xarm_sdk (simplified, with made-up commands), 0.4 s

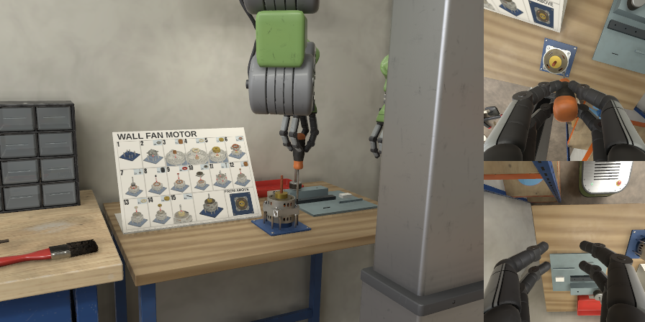R 457 -403 206, 0 0 -100, 0 100 0, 48, tips 19 -32 146, 18 32 147, -18 32 147, -18 -32 147. L 498 -106 238, 0 -1 -100, 22 -98 1, 8, tips 19 13 146, 18 -11 146, -18 -11 146, -18 12 146. Base. Camera -519 538 423, 89 -41 -19, -42 -91 1
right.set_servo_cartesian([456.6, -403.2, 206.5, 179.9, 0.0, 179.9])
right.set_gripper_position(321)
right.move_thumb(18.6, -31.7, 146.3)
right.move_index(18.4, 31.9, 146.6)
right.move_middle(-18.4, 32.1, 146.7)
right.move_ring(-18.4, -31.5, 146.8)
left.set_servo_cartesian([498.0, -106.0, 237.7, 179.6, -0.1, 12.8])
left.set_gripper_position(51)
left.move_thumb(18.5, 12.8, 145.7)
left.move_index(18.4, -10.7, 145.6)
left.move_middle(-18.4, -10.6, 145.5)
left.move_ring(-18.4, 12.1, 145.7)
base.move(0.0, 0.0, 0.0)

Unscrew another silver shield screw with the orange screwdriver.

right.set_servo_cartesian([457.1, -403.3, 206.3, 179.9, -0.1, 179.9])
right.move_index(18.4, 32.0, 147.3)
right.move_middle(-18.4, 31.4, 146.6)
right.move_ring(-18.4, -31.6, 146.8)
left.set_servo_cartesian([498.1, -105.4, 241.5, 180.0, 0.0, 13.4])
left.set_gripper_position(0)
left.move_thumb(17.5, 2.7, 141.7)
left.move_index(20.4, 7.2, 137.7)
left.move_middle(-16.4, 6.3, 137.7)
left.move_ring(-16.4, -8.9, 136.7)
